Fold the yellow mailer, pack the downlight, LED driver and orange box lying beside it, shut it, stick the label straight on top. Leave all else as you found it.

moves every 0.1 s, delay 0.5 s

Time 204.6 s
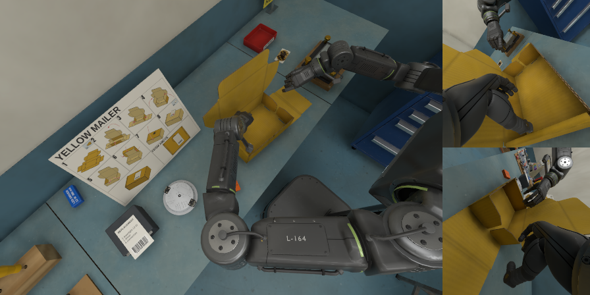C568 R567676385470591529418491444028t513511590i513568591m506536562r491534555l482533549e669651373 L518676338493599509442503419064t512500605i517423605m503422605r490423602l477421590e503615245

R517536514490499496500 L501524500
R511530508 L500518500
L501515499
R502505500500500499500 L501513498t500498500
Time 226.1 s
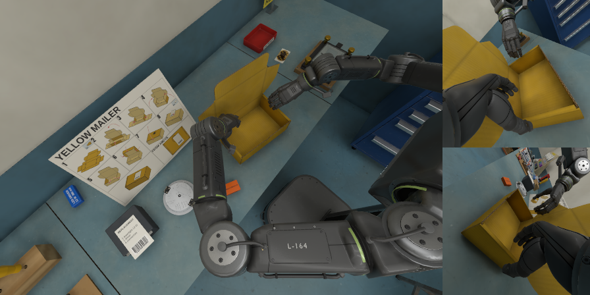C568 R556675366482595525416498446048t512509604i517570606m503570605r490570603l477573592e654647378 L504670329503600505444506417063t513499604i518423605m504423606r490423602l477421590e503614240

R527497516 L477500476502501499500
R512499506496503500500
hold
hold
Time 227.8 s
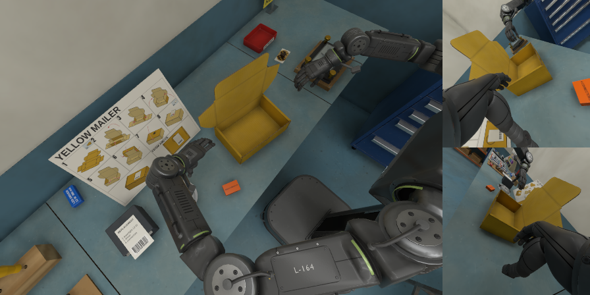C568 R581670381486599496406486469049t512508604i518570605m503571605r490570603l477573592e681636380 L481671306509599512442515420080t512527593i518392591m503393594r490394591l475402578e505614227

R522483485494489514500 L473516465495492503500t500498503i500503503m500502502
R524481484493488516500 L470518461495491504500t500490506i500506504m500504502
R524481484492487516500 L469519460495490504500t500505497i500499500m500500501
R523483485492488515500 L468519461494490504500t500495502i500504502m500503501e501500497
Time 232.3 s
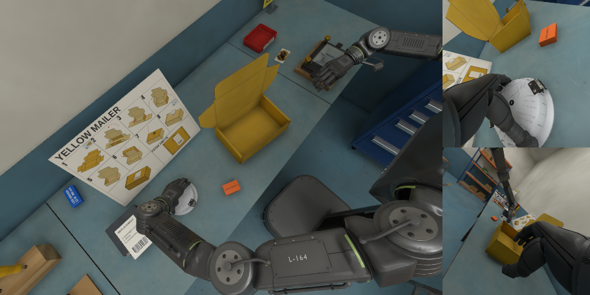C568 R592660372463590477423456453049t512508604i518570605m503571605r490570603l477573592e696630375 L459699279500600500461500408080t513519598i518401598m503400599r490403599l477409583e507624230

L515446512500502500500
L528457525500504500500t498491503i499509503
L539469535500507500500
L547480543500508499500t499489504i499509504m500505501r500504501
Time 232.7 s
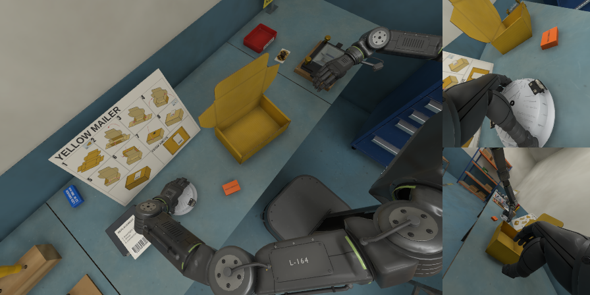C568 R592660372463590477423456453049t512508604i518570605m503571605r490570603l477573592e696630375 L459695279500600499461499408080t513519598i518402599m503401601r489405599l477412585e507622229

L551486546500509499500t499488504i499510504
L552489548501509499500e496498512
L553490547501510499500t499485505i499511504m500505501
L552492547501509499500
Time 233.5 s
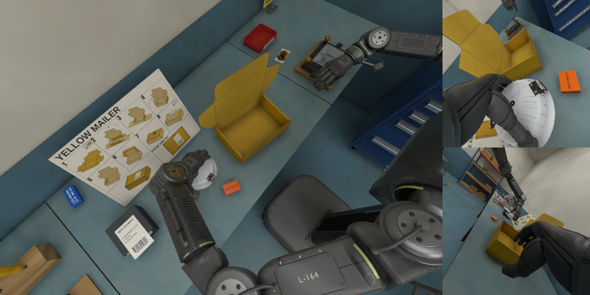C568 R592660372463590477423456453049t512508604i518570605m503571605r490570603l477573592e696630375 L480674300499600499449499414080t512519599i518403599m503402601r489405599l477411585e506611221

L549502544501509499500t499479506i499514505m500507502r501506502
L549503543500509500500i499515505m500508502r501508502
L549502544500509500500t499478506i499516505
L549502544501509500500e503506548
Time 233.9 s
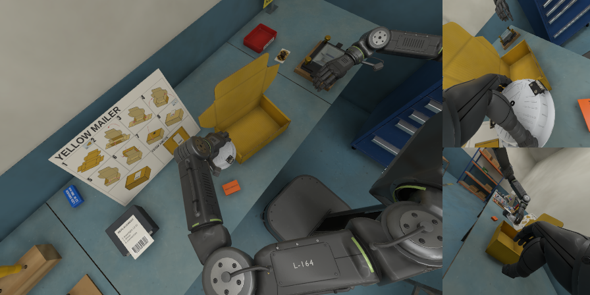C568 R592660372463590477423456453049t512508604i518570605m503571605r490570603l477573592e696630375 L497672316499600499440499420080t512519599i518403600m503402600r489405599l477411585e505612229

L549502544501508500500
L549502543501508500500
L547502541500508500500
L534501528
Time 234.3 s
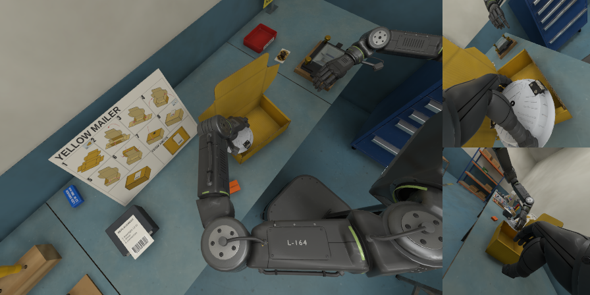C568 R592660372463590477423456453049t512508604i518570605m503571605r490570603l477573592e696630375 L514673331500600499432499426080t512519599i518404600m503403601r489406600l477411585e503615242

L518500514501503500500
hold
L501499499t497478506i499514505
hold
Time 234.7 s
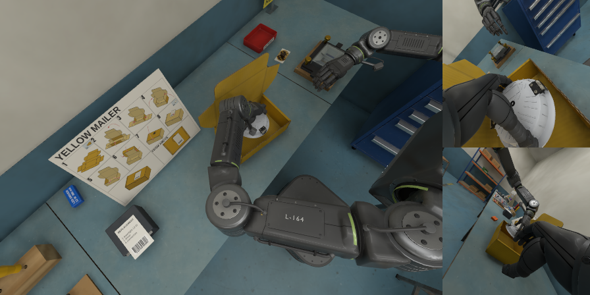C568 R592660372463590477423456453049t512508604i518570605m503571605r490570603l477573592e696630375 L530675346500600499425499433080t513519599i518404600m503403601r489406600l477411585e505617258

hold
hold
hold
L499499498
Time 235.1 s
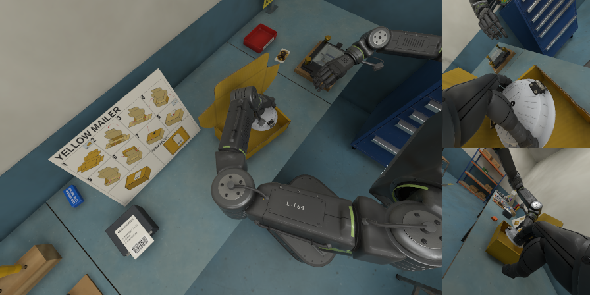C568 R592660372463590477423456453049t512508604i518570605m503571605r490570603l477573592e696630375 L536675352500600499423499436080t513519599i518404600m503403601r489406600l477411585e507619267

hold
hold
L500499498
hold
hold
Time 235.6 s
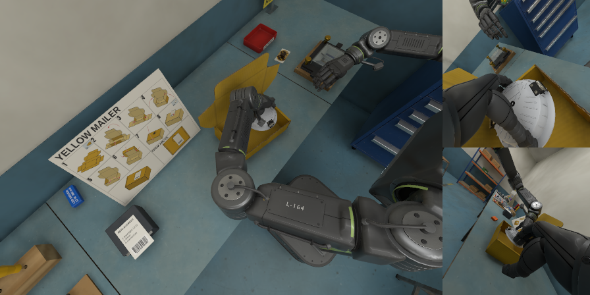C568 R592660372463590477423456453049t512508604i518570605m503571605r490570603l477573592e696630375 L536675352500600500423500436080t512519599i518404600m503403601r489406600l477411585e507619267

L500513498t498479505i499514504r502508503
L500527498
L500538498e507516505
L500540499r502510503
L500539499
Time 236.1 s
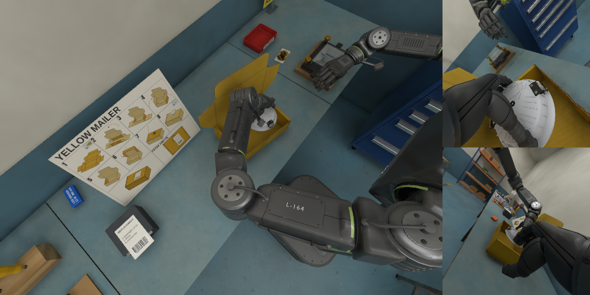C568 R592660372463590477423456453049t512508604i518570605m503571605r490570603l477573592e696630375 L536675352500600500423500436080t512519599i518404600m503403601r489406600l477411585e507619267

L500538498
L500531498
L500523498t498480505r501511503
hold
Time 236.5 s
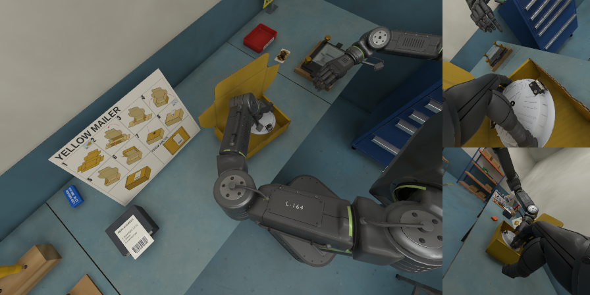C568 R592660372463590477423456453049t512508604i518570605m503571605r490570603l477573592e696630375 L536684352500600499423500436080t512518599i518404600m503403601r489406600l477411585e508622267

L501505499
hold
L500501499
hold
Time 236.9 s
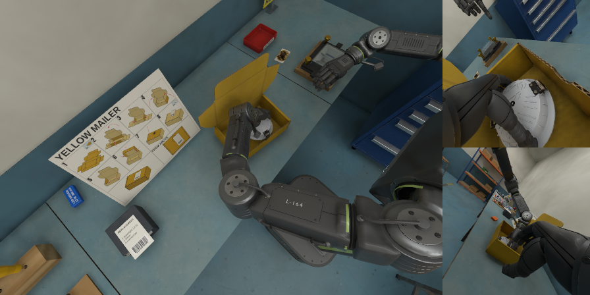C568 R592660372463590477423456453049t512508604i518570605m503571605r490570603l477573592e696630375 L536696352500600499423500436080t512518599i518404600m503403601r490406600l477411585e511628269

hold
L500501499t497491503i500507503m500504501r501506502
Lt499500500i500500501m500500501r500500501l500499500
Lt500501499i500499499m500499499r500499499
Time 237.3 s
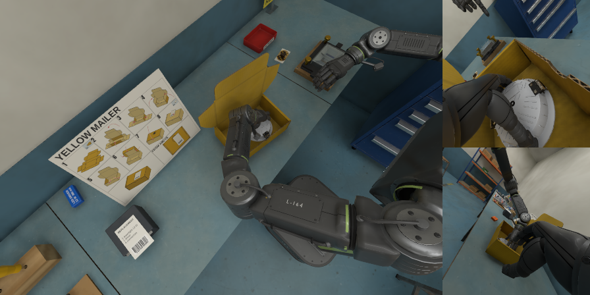C568 R592660372463590477423456453049t512508604i518570605m503571605r490570603l477573592e696630375 L536698352500600500423500436080t512519599i518404600m503403601r489406600l477411585e512630269

Lt499501499i500499499m500499499r500499499l500498499
Lt500502499i500500499m500498498r500498498l500497498
Lt498503499i500498499m500498498r500498498l500497498
Lt499505496i500495496m500495496r500492494l500493494
Lt498504496i500495496m500496497
Lt499503496i500497497m500498498
Lt501501498i499500500r501498499l499496497
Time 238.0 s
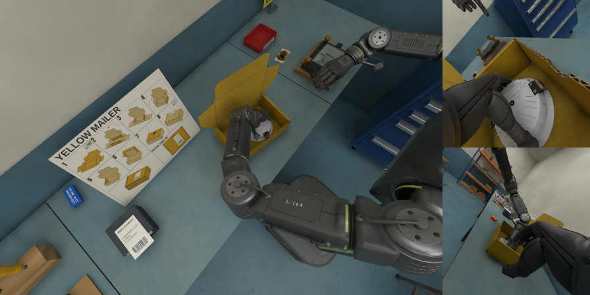C568 R592660372463590477423456453049t512508604i518570605m503571605r490570603l477573592e696630375 L536698352500600500423500436080t512521598i518401598m503400600r489404599l477410584e512630269

L500498499t502499501i500501501m500500501
L500495499t502498502l499496496
L500486499
L500473499
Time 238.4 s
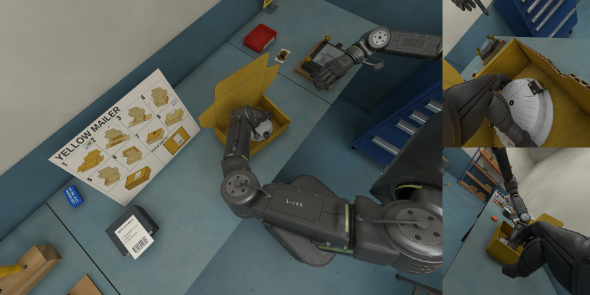C568 R592660372463590477423456453049t512508604i518570605m503571605r490570603l477573592e696630375 L536698352500600500423500436080t511526594i518396594m503396596r489397594l477404580e512630269

L501462499e490480498
L501456499e489475498
L500454499e490475497
R500499499 L500454499
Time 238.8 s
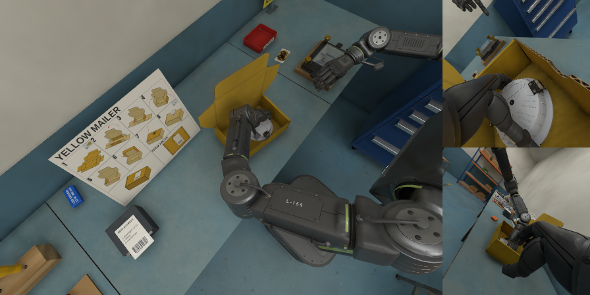C568 R592660372463590477423456453049t512508604i518570605m503571605r490570603l477573592e696630375 L536698352500600500423499436080t513525594i518397595m503396597r490395593l476400576e512630269

L491460491500498500500
L474470476502493501500
L459480462503489502500
L449485453504487503500
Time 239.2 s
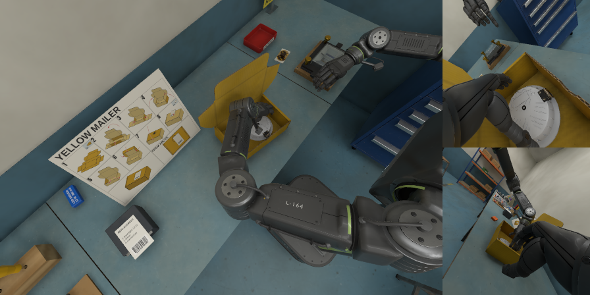C568 R592660372463590477423456453049t512508604i518570605m503571605r490570603l477573592e696630375 L536686352499600500423499436080t513525595i518397595m503396597r490396593l476399575e509624268

L447488450504486503500e493488438
L447488451504485504500e497486440
L448491452504485504500e501486443
L448493452504484504500
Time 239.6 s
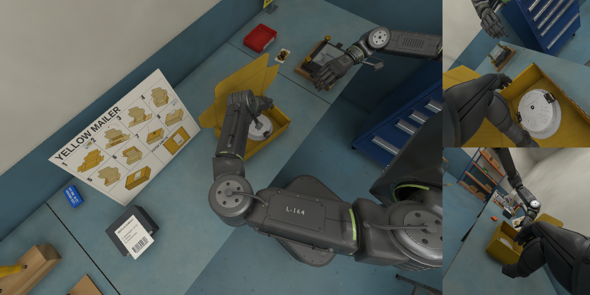C568 R592660372463590477423456453049t512508604i518570605m503571605r490570603l477573592e696630375 L531673348499600501426500433080t513525595i518397595m503396597r490396593l476399575e506617263

L448496452504484505500
L448498452504483505500
L448499452503483505500
L449500453503483505500
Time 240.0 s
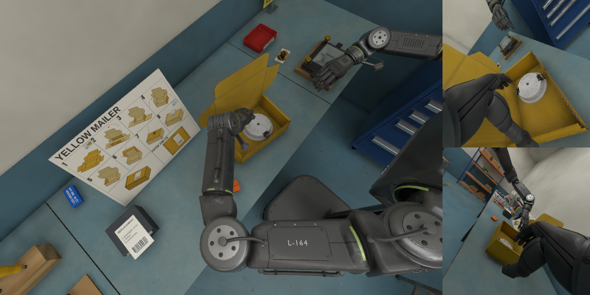C568 R592660372463590477423456453049t512508604i518570605m503571605r490570603l477573592e696630375 L513669332494600506438501422080t513525595i518397595m503396597r490396593l476399575e503613242

L458501461503486505500
L474500475502491504500
hold
hold
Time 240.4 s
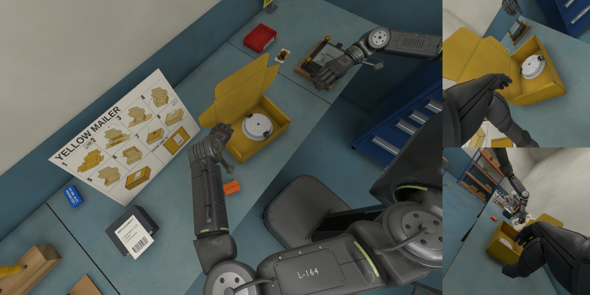C568 R592660372463590477423456453049t512508604i518570605m503571605r490570603l477573592e696630375 L495668316488599509454502411080t513525595i518397595m503396597r490396593l476399575e505610224

hold
hold
hold
hold
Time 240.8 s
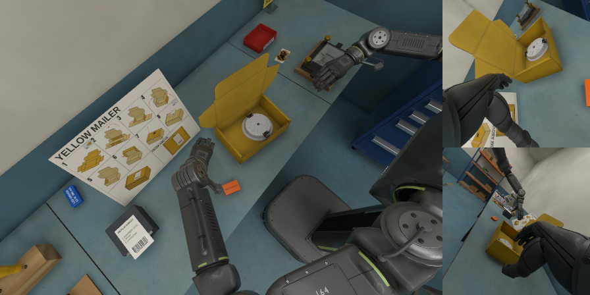C568 R592660372463590477423456453049t512508604i518570605m503571605r490570603l477573592e696630375 L482668304482598510467503406080t513525595i518397595m503396597r490396593l476399575e509607213

hold
L502499500
hold
hold
L501500500
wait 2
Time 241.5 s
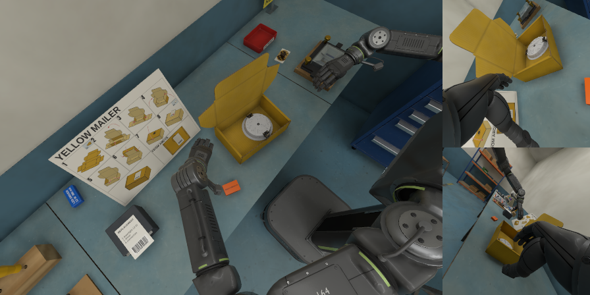C568 R592660372463590477423456453049t512508604i518570605m503571605r490570603l477573592e696630375 L482668304481598509468503405080t513525595i518397595m503396597r490396593l476399575e510607212

B499501499
B498505497
B495511493
B492517489
B490522485
B488527482
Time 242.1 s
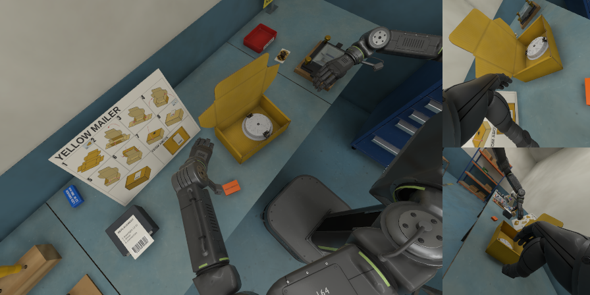C568 R592660372463590477423456453049t512508604i518570605m503571605r490570603l477573592e696630375 L482668304481598509468503405080t513525595i518397595m503396597r490396593l476399575e509607213

B485533478
B483538475
B481543471
B479547469
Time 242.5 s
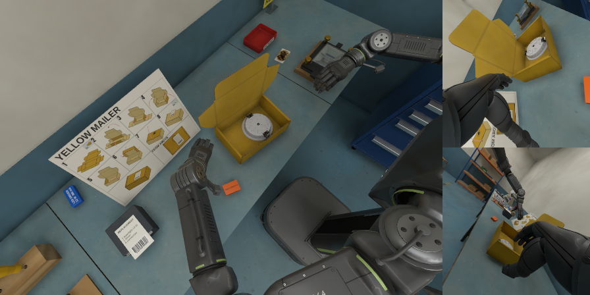C568 R593661369462590477422456455049t512508604i518570605m503571605r490570603l477573592e696630369 L482668303481598510466503406080t513525595i518397595m503396597r490396593l476399575e507607211

B478551466
B477555464
B475559461
B474561459
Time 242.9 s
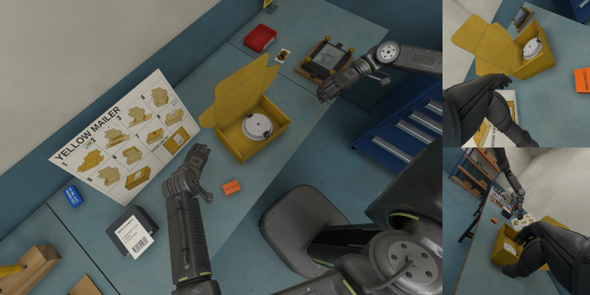C568 R593660357461590480420456460049t512508604i518570605m503571605r490570603l477573592e697630351 L478668298482598511460503408080t513525595i518397595m503396597r490396593l476399575e498607205

B473564458
B472566457
B471567455
B471568454
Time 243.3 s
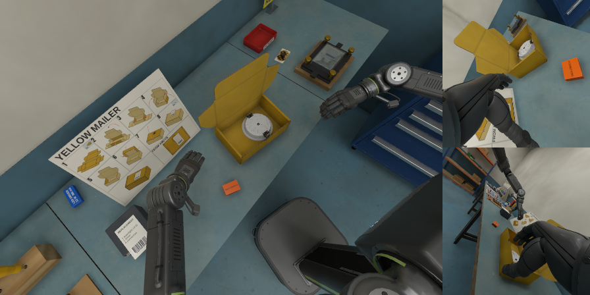C568 R593660339459590484416456468049t512508604i518570605m503571605r490570603l477573592e695630323 L472668292483598513451503413080t513525595i518397595m503396597r490396593l476399575e482607197

B471569454
B471570455
B471569455
B471568455
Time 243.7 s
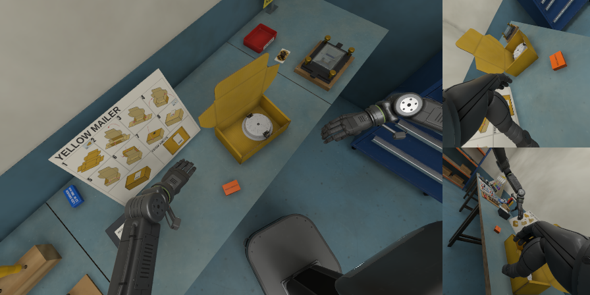C568 R589660316457590489413456479049t512508604i518570605m503571605r490570603l477573592e689630288 L464668284485598515441503419080t513525595i518397595m503396597r490396593l476399575e462607189

L500499499 B472566456
B473564457
B474562459
B474559461
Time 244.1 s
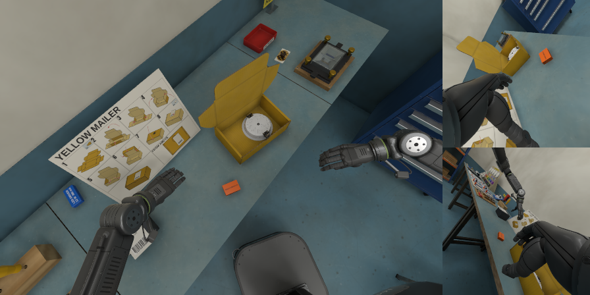C568 R582660292456590495411456491049t512508604i518570605m503571605r490570603l477573592e677630250 L454668278487598517430503428080t513525595i518397595m503396597r490396593l476399575e439607184

B476556463
B477552465
B479548468
B481544471
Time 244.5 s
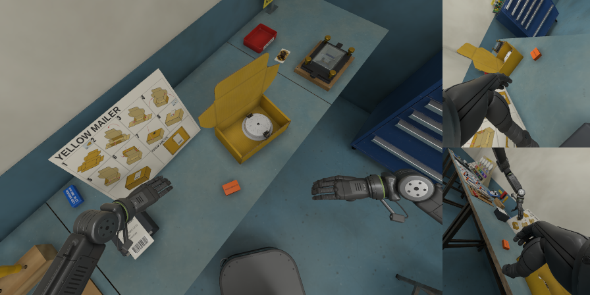C568 R572660270456590501410456502049t512508604i518570605m503571605r490570603l477573592e661630216 L443668272489598518422503438080t513525595i518397595m503396597r490396593l476399575e416607181

B483539474
B485534477
B487529481
B489524485
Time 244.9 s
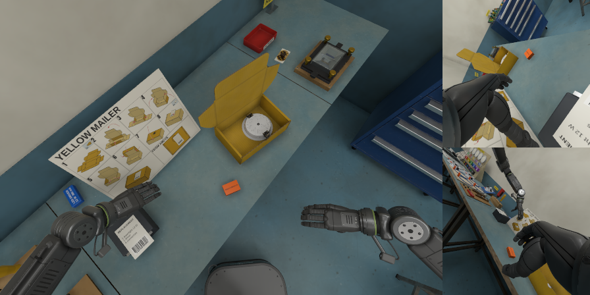C568 R562660252457590506411456513049t512508604i518570605m503571605r490570603l477573592e644630189 L433668269491598519415503447080t513525595i518397595m503396597r490396593l476399575e397607182

B492518488
B494512492
B497506496
hold
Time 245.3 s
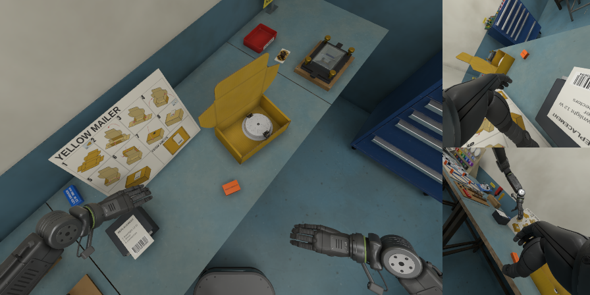C568 R553660241457590509412456520049t512508604i518570605m503571605r490570603l477573592e630630171 L426668268493598520411503454080t513525595i518397595m503396597r490396593l476399575e383607183

hold
hold
hold
hold
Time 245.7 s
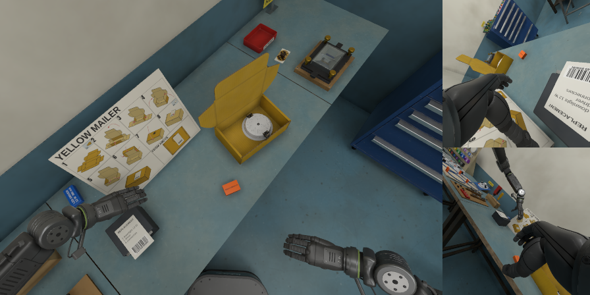C568 R548660235458590511413456523049t512508604i518570605m503571605r490570603l477573592e623630163 L423668267494598520410503457080t513525595i518397595m503396597r490396593l476399575e377607184

L479500490498498499500t500497502i500502502m500504503r500504502l500502502
L459501481495495499500t500493505i500508505m500510506r500509506l501506506
L442501476494493498500t500488507i500512508m500513508r500513508l501510509
L436502476494493498500i500512508m500513506r500512507l500510508
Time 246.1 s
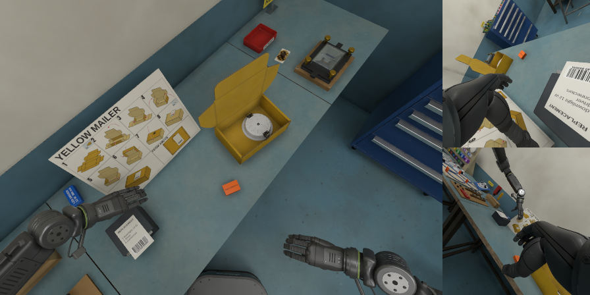C568 R549660235457590511413456523049t512508604i518570605m503571605r490570603l477573592e623630162 L423668267494598520410503457080t513525595i518397595m503396597r490396593l476399575e376607184

L435505482496493500500i500512506m500513503r500513504l500510507
L436508490499492502500t500497502i500514503m500513501r500512501l500510506
L439512501503492504500t500496502i500512501m500511500r500512500l500509505
L441515510506492506500t500492502i500504500m500505500r500504500l500507504
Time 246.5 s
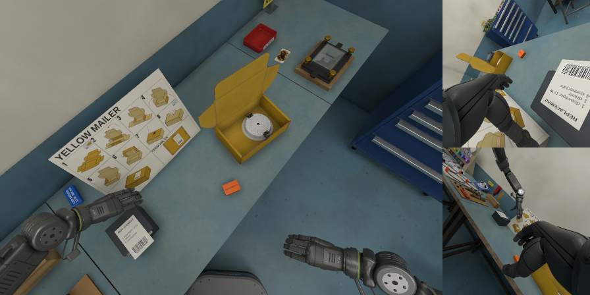C568 R549660235457590511413456523049t512508604i518570605m503571605r490570603l477573592e623630162 L418668265494598518410502456080t513522597i518399597m503400600r490399596l476401577e375606181

L446518519509492508500t500488502i500503500m500503500r500504500
L450519525512492510500t500490501i500502500l500503501
L453521530514493511500t500495500
L455521533514493512500t500499500i500499500
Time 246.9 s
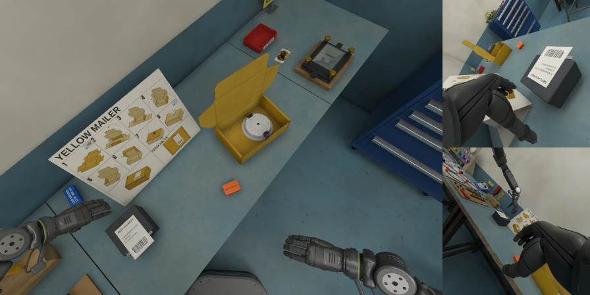C568 R548660235458590511413456523049t512508604i518570605m503571605r490570603l477573592e623630162 L396670258494599513415501448080t513512602i518415606m503416605r490415602l476414587e373603173

L457522535515493512500t500492501i500503500m500503500
L460521534514493512500t500498500i500501500m500501500e514523529
L472515523510495509500t500492500i500504500m500502500
L485507513t500502499i500499500m500499500
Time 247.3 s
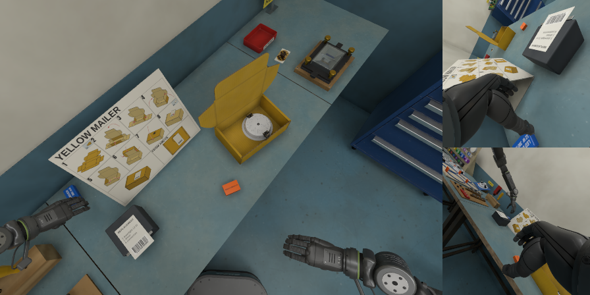C568 R548660235458590511413456523049t512508604i518570605m503571605r490570603l477573592e623630162 L377675263485597520420500440066t513501605i518422606m503422605r490422602l476421590e373605175

hold
hold
hold
hold
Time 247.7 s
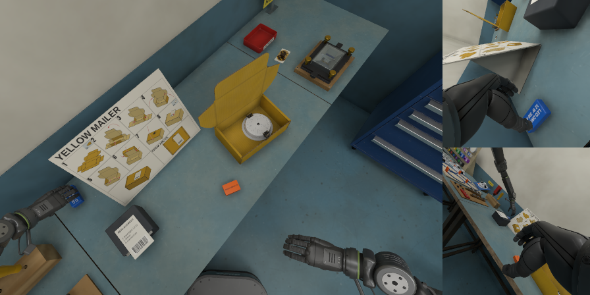C568 R548660235458590511413456523049t512508604i518570605m503571605r490570603l477573592e623630162 L361683275471590533425500434059t513496605i518425606m503424605r490423602l476422591e377613183

hold
hold
hold
hold
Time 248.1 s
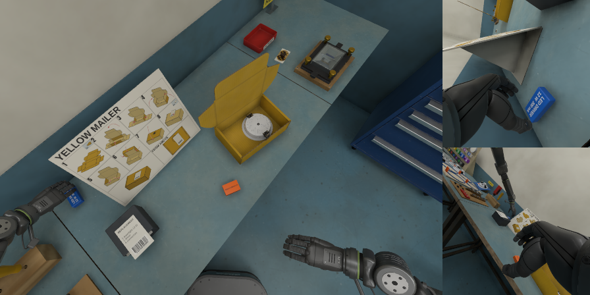C568 R548660235458590511413456523049t512508604i518570605m503571605r490570603l477573592e623630162 L357685278466587537426500432061t513497604i518424606m503424605r490423602l476422591e378615186

L501510499501499500500
L502522500501498500500
L502531500500497500500
L501532500500497500500
L501526499
L501519499
L501511499
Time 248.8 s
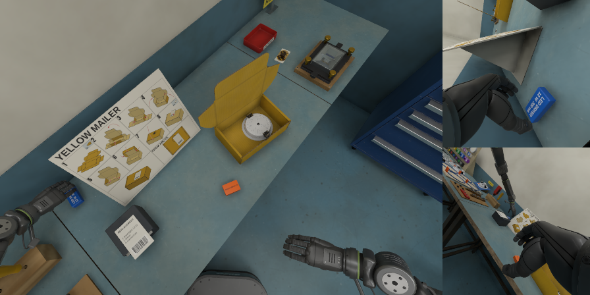C568 R548660235458590511413456523049t512508604i518570605m503571605r490570603l477573592e623630162 L357685278466587537426500432061t513498604i518424606m503424605r490423602l476422591e378615186

hold
hold
hold
hold
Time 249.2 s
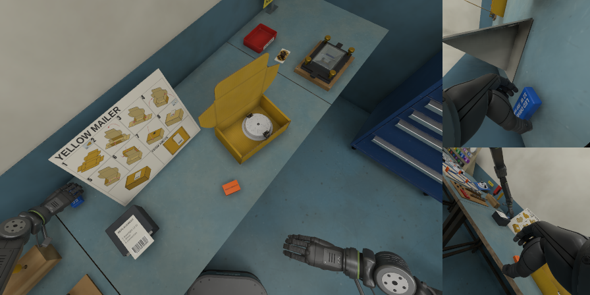C568 R548660235458590511413456523049t512508604i518570605m503571605r490570603l477573592e623630162 L357696279465587536428500430061t513498604i518424606m503424605r490423602l476422590e382622189

Lt500493500i500505500m500505500r500506500l500509501
Lt500488500i500510500m500511500r500511500l500515501
Lt500487500i501511500m500512500r500512500l500515501
Lt500488500i501511500m500512500r500512500l500511500
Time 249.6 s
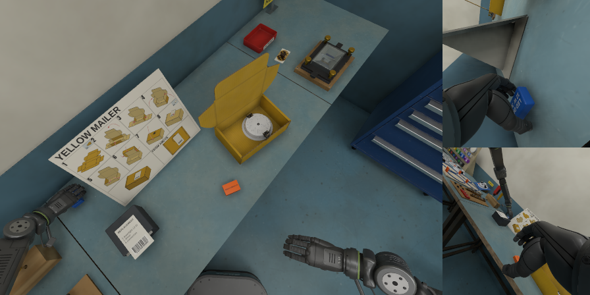C568 R548660235458590511413456523049t512508604i518570605m503571605r490570603l477573592e623630162 L358698279465587536429501430061t513498604i517424605m503424605r490423602l476422590e383624190

Lt500490500i501511500m500511500r500511500
Lt500503500i501512500m500500499r500505500
Lt500493499i500501500m500502499r500501500l500497500
Lt501483496i500501499m500503498
Lt502474493i500504498m500506498r500501500
